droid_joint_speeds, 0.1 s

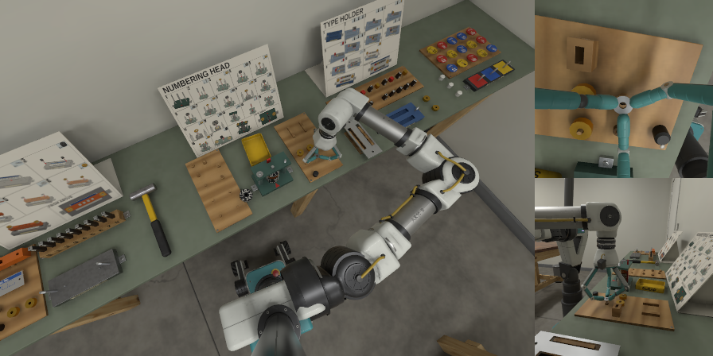R joints 112 77 -100 109 -86 93 44, 461 -364 6, 0 0 -100, -98 22 0, 16, tips 0 -14 166, 13 7 167, -13 7 166. Torso joints 250. Camera 142 -30 868, 34 -12 -93, -35 -94 0

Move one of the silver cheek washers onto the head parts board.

[-0.04, 0.01, -0.01, 0.00, -0.03, -0.05, -0.01, 0.99, 0.000, 0.000, 0.000, 0.000, 0.000, 0.000, 0.000, 0.000, 0.000, 0.000]
